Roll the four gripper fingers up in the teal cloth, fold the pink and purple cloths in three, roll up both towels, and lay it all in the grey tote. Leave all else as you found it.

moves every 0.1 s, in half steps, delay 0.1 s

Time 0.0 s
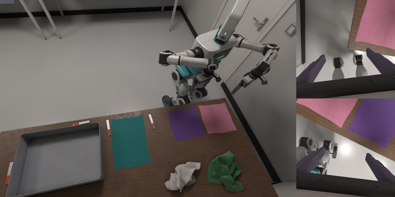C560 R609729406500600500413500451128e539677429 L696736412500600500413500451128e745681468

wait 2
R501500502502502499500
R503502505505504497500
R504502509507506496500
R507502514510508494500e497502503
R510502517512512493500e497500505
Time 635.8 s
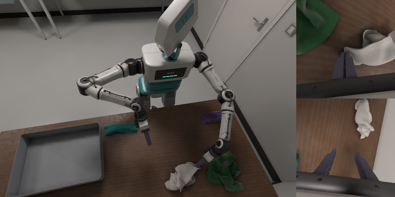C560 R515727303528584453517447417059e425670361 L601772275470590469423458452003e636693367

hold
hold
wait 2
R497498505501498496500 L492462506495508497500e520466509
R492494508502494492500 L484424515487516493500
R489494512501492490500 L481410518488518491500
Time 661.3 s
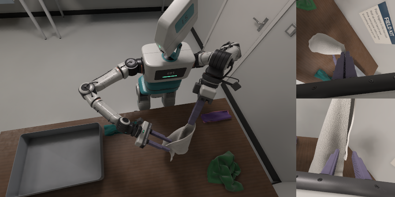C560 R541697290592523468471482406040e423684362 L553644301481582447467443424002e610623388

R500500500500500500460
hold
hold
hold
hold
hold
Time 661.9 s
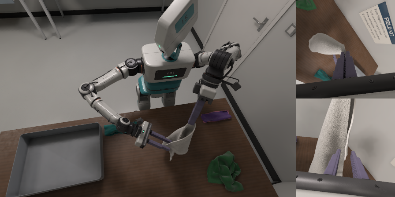C560 R541697290592523468471482406010e423684362 L553644301481582447467443424002e610623388

hold
hold
hold
hold
hold
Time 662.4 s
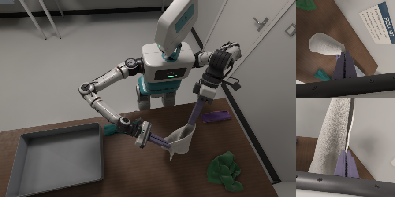C560 R541697290592523468471482406003e423684362 L553644301481582447467443424002e610623388

hold
hold
hold
hold
hold
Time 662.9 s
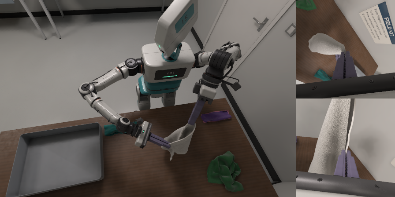C560 R541697290592523468471482406003e423684362 L553644301481582447467443424002e610623388

hold
hold
hold
R501490504499498506500e500480498 L514500503499510496500e525490500
R500482506499496512500e503466497 L525502506498522491500e539494502
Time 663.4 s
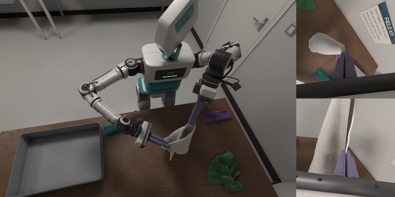C560 R541697290592524468472481406003e423683362 L554644301480582447464444426002e611622388

R502478507499494514500 L531502508499528489500e537502501
R501480504499494514500 L529504507499528489500
R500480502500496515500 L525504506497526489500
R499480504500496515500 L525504506497526489500
R499480504499496512500 L526502504497528487500
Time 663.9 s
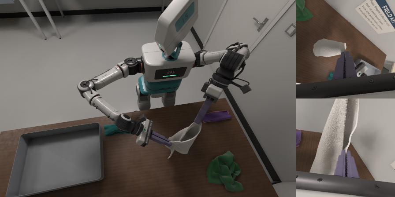C560 R541691291589536472479478405003e425675360 L562645303475583450441446440002e621624388

R499482504499496512500 L526502504495528488500
R497484503499496510500 L523504506495526488500
R499484504499496510500 L523504506495526488500
R499484504499496510500 L521502505495526488500
R498484501499496510500 L519502505495526488500
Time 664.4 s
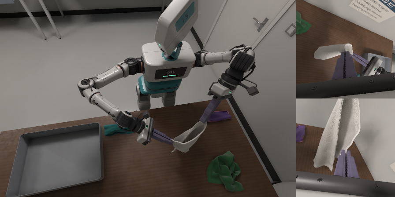C560 R540686292586545475485476404003e428670358 L568646305472584453422452460002e627627388

R499484504498496508500 L519502505494526490500
R499486504498496508500 L519504505492526490500e519504507
R500486502500496508500 L520504503493526488500
R499486504500496508500 L517502504495526488500
R499486504500496508500 L517502504495526488500
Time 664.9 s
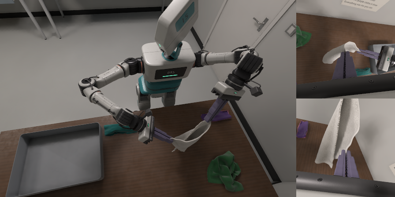C560 R540682293583551478490474404003e430666357 L573647306470584455410459484002e632629389

R498486501500496508500 L519504505492526490500
R498486501500496508500 L517504504492526490500
R499484504498496508500e508478500 L518504502494524490500
R499484504498498508500 L516504502495524488500
R499484504500498508500 L516504504493524488500
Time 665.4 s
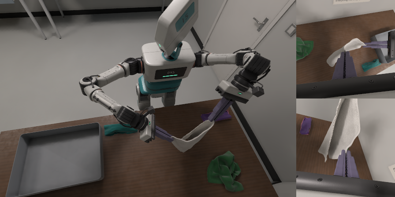C560 R540678294579557480495473404003e433661356 L578648307467584457406468508002e636631388

R501486504500496508500 L514504503492524490500
R501486502500496508500 L514506503492526492500
R501484502500496508500 L514506501492526490500
R501484504498498508500 L514506501492526490500
R501484504498498508500 L514506503492526490500e512506503
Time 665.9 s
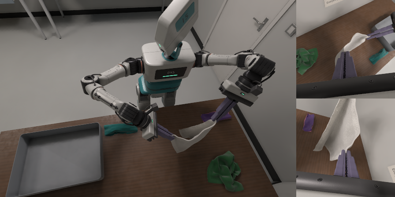C560 R540674295575563482500472404003e437657355 L582649308465584459408478533002e639634388

R503484505500496506500 L514506503492524492500e511504505
R503484503500496506500 L512504503492524492500
R503486503500498508500 L512506501492526492500
R503484505498498508500 L514506501490526491500
R503484505498496508500 L514506503490526491500
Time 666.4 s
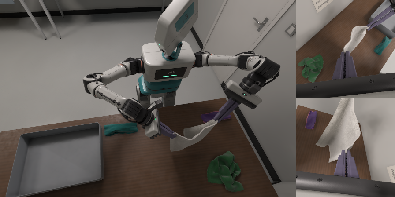C560 R541670296571568483504472404003e441653353 L586651308463584461418489556002e642637388

R503484505500496508500 L512506503492526490500
R503484503500496508500 L512506501492524490500
R503484503500498508500 L512506501492524492500
R503484505500498508500 L514504503492524492500
R503484505500496508500 L514504503490524491500
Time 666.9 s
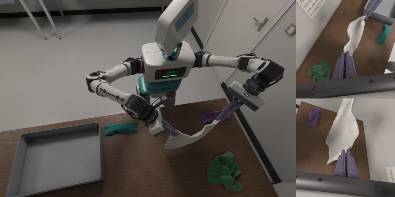C560 R541665297566574485509473404003e446648352 L589652309461584463433501574002e644640388

R503484505500496508500 L514506503490526491500
R505484503498496508500 L514506503492526492500e509506504
R505484503498496508500 L514506501492526492500
R505484505500496508500 L512504501490526491500
R505482505500498508500 L512506503489526493500
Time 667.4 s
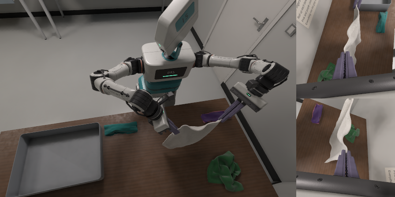C560 R542661298561578487514473405003e453644352 L593654310459584465453513587002e647642388

R505482505499498510500 L514506503489526493500
R505482503499496510500 L514506503489528493500
R507484504499496510500 L512506503490528491500
R507484504500496508500 L510504501489526493500
L506502501493516496500
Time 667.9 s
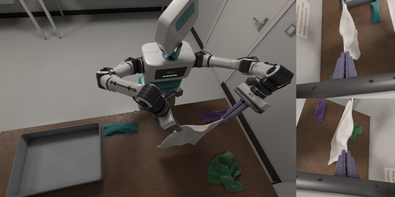C560 R544656299554583488519474405003e461638351 L596655310456584468478525594002e649645387

hold
R500500502
L500500500
hold
R500500500
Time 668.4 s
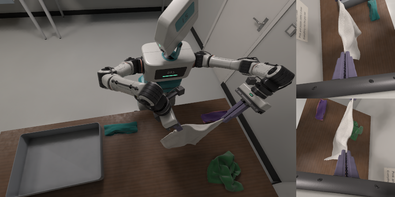C560 R544656299554584488520474405003e461638351 L597656310456584468480526595002e649645387

hold
hold
hold
hold
hold
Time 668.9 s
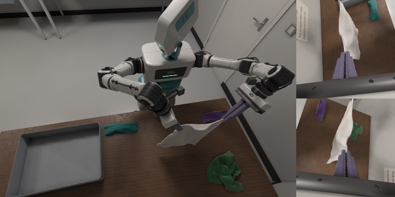C560 R544656299554584488520474405003e461638351 L597656310456584468480526595002e649645387

hold
hold
hold
hold
hold
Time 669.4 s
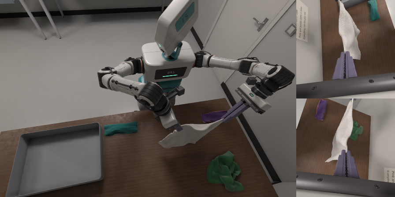C560 R544656299554584489519474405003e461638351 L597656310456584468480526595002e649645387

hold
hold
hold
hold
hold
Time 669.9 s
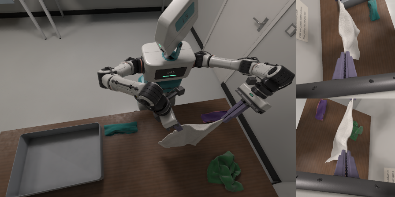C560 R544656299554584488519474405003e461638351 L597656310456584468480526595002e649645387

hold
hold
hold
hold
R503504457489500501500e519494499 L504502458492500498500e485496488
R505508415481502503500 L509506416483500496500e469498474
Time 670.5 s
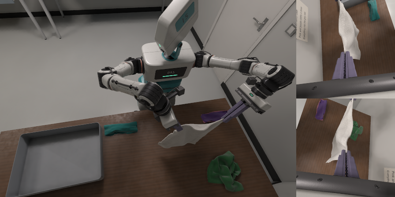C560 R544656298554583488520473406003e463638351 L597656309456583467480527594002e648645386

R507510399478502505500 L511512400479500495500e469504469
R508510403479504503500 L510512403479500495500e469508469
R507508413477504502500 L510510412478500497500e472510472
R506510417477504502500 L509510416478498497500
R506510417477504500500 L510512418479498495500
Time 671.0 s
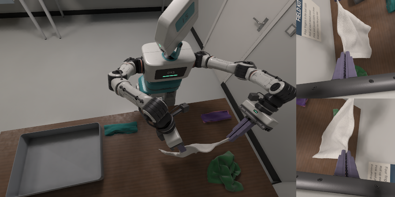C560 R546658273550581471519457412003e476640347 L599658285458578453482544588002e638647378

R506512419477504500500 L510512418479500495500
R504512420477504500500 L510512420478500497500
R506512421477504500500 L509512422478498497500
R508514428479504501500 L510514428481498495500
R505516437482504499500 L507516438483498496500
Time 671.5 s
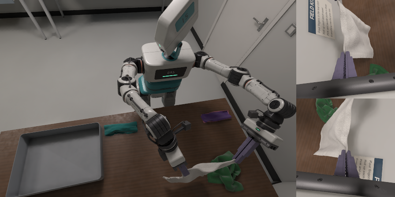C560 R548662252549574454517440422003e487646344 L602662263461570440484560579002e627650370

R503518453486502499500 L505520454484498496500
R501520471490502499500 L503522470490500499500
R502528492 L502528490
R496538507500500500500e445502496 L498536508500500500500e552518515
R495544521504500499500 L497544522504500501500
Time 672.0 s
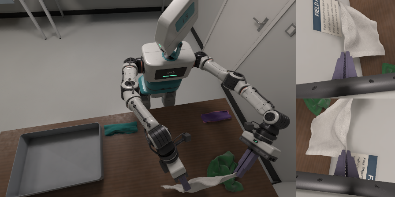C560 R548669244548570447516434427003e482649342 L603669255463565434485566573002e631656369

R493546529506500500500 L494548532506500501500
R494546533508500502500 L493548535508500502500
R493546537508500502500 L491546537508500502500
R491546543510500502500 L491546543510502502500
R490546549512498503500 L490546549512502503500
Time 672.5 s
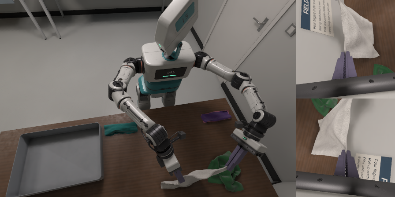C560 R546682252547573451516438423003e468651342 L601682264463568437484562577002e645662375

R489548553512498503500 L489548553512502503500
R488552557514500501500e458500512 L488552557512500503500e536512528
R486556563516500502500 L488558563516500504500e536510530
R485562566516500504500 L487562567516502502500
R484570572517500504500 L484568570518502502500
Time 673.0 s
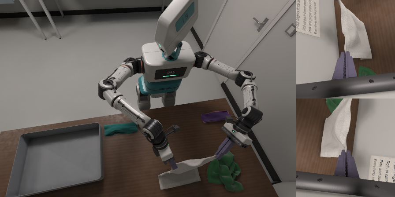C560 R543696268545580460517448416003e456652345 L598696279460574445482552583002e656666383

R483572576519500505500 L483572576519500505500
R483572576519498505500 L484574579519500505500
R484574579518498502500e470512511 L485574577518502502500e528518528
R484574579518500502500 L485572577518502502500e522516526
R484572579517500504500 L484572579518500502500e522522526
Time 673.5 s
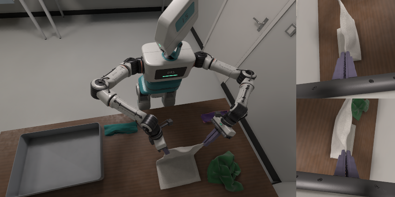C560 R539717289543586473519462409003e446656349 L593716300458580458481538591002e664672392

R485574577517500504500 L484574579517500504500e522522528
R483574576517500504500 L485574577517500504500e520520528
R484568572516498504500 L486570573516500504500e515522522
R487562569516498504500 L485564568516502502500e512522517
R486558563516500502500 L486556563514502501500e509516515
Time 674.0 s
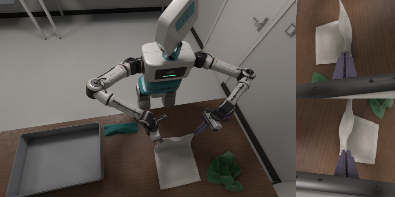C560 R534736309539591486520476405003e441660350 L589736321455584470480524595002e669678399

R488552557514500501500 L488552557514500503500e509516515
R489548553512500503500 L489546553512500503500e509514515
R490544549512500503500 L492544549512500503500
R491540545512500503500 L491540545512500503500
R492534539510500502500 L492534539510500501500
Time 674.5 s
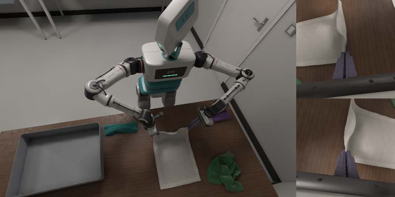C560 R531750325537593497520488403003e438665351 L586749336453586479480512597002e671682402

R496520524506500501500 L496520524506500500500
hold
L500500500
hold
hold
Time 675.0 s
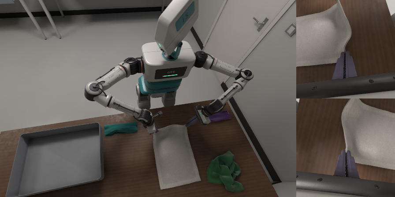C560 R531753329537593500520492402003e438666350 L585753340453586482480509597002e671683403

hold
hold
R489504520502500500500 L495506521504500499500
R480510540504500501500 L489510543507500498500
R479512544506500501500 L490512547507500496500
R482514539512500503500 L494512542512500495500
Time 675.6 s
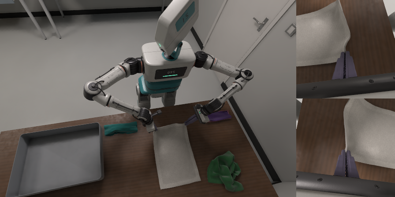C560 R528754334536593501520493402003e435667353 L584754346454588485480507598002e672683404

R485514533519500505500 L493514535519500497500
R487514528526500504500 L493514529527500501500
R490512524532500506500 L494514523532500504500e486500472
R493512521535500507500 L495512519533500506500
R497512514533498506500e529512476 L499510512533502506500
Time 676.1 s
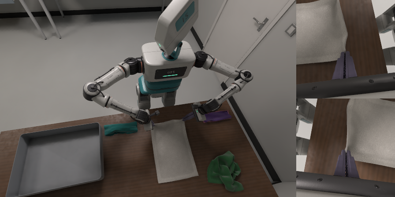C560 R524758342532592521520515403003e436671351 L582758354454589504480485597002e669684398

R499510506532498506500 L500510506533502506500
R500508500533500508500 L500510502533500506500
R501508496533500508500 L499508498532500506500
R501508494532500506500 L501508494532500506500
R502508492530500505500 L502508490532500506500
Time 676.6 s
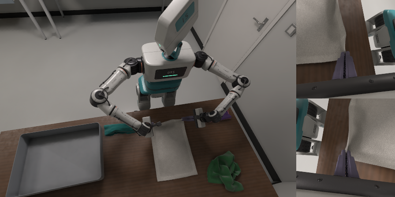C560 R524761343526583549519546413003e447677343 L582761355449580531482455587002e662689389

R502508490529500507500 L501508490530500505500
R503510488529502507500e553528476 L501510488530498505500
R504514484529502507500 L504514484530498505500
R504516483529500507500 L504516483530500505500
R505518479528500505500e565564488 L503518478528500505500
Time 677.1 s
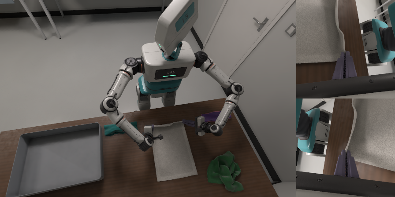C560 R525763339522567571514569429003e462687337 L583763351444565552485430570002e651697379

R504522474524500504500e570566493 L504522474524500504500
R503526470517500504500 L505524470518500502500
R506526467513500505500 L508526467512500501500
R506516477507500504500 L506516477506500501500
L502506490502500500500
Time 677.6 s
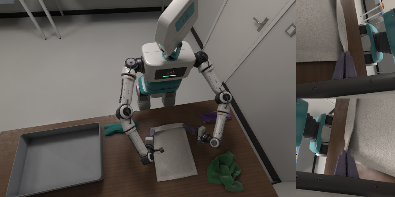C560 R526769332520553582512582444003e483702337 L584769344442552563488418556002e634706370

L500502498
hold
hold
hold
hold
R500500498
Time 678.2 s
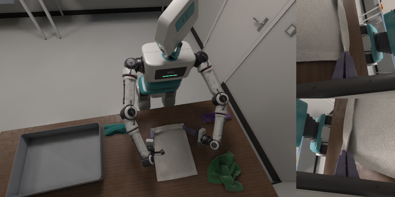C560 R526769331519554582511582444003e483702337 L584770343442552563488418556002e633706369

hold
hold
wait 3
R498500500500500498510
R498498500500500498515
R500496500
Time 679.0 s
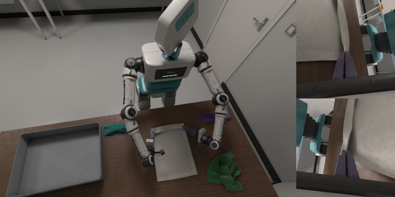C560 R526770331520554582512582444005e483702337 L584770343442552563488418556002e633706369

R501494496500500502505
R499494487
R497490479
R498486477498500500500
R497484479496500499508
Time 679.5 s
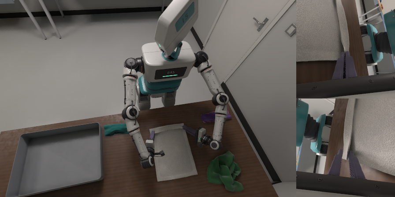C560 R526767328520554582511582443020e488702337 L584770343442552563488418556002e633706369

R500482485492500498500
R503480495486498497505
R506476500480498497500e428436490
R510474501474500496506
R512476501470500495500
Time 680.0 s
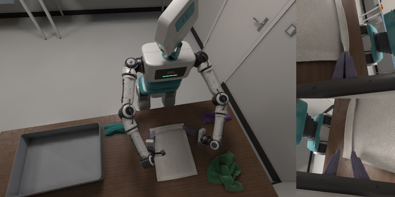C560 R527762325520564574514573434039e475690335 L584770343442552563488418556002e633706369

R514480501467500494506
R514486501467500494500
R514490501471500493505e456460510
R514496503473500493500e462466511
R513502505472498495506e466472512
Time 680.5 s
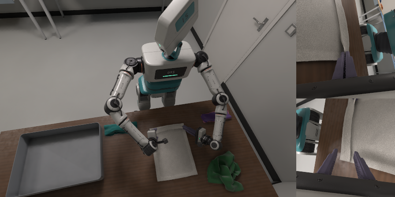C560 R530757326524582552518549415050e460677338 L584769343442552563488418556002e633706369

R512504509474498496500e470474513
R512504511474500496505
R511506515474500496500
R512506517474500496505
R512508519472500497500
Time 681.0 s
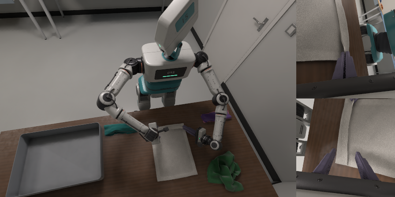C560 R534759329527591530520525405066e452671342 L585770343442552563488418556002e633706369

R511510521472500497506
R513512524474500498500
R511512523476500496500
R509508515484500496500e503482503
R503502505496500499500
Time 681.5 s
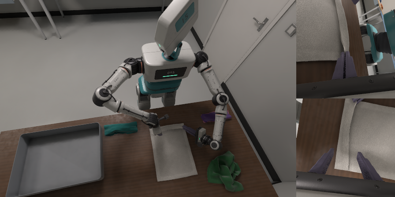C560 R537762335530595507520501402072e450665344 L584770343442552563488418556002e633706369

hold
hold
L500498500500500500510
L500496500500500500516
L500496498
